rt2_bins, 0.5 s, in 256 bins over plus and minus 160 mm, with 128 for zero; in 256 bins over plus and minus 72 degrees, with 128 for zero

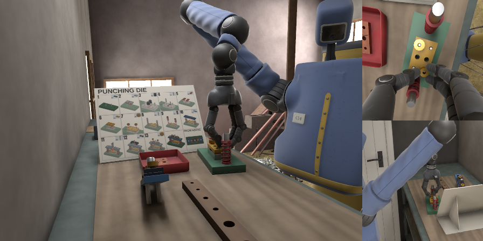R 557 -1 90, 0 0 -100, -99 11 0, 10, tips 0 -16 175, 15 17 177, -15 16 177. Camera 1019 637 281, -43 -89 -15, -90 44 -3

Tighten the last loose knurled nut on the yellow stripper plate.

0 127 126 128 128 128 40 255 128 125 130 128 130 130 128 129 129
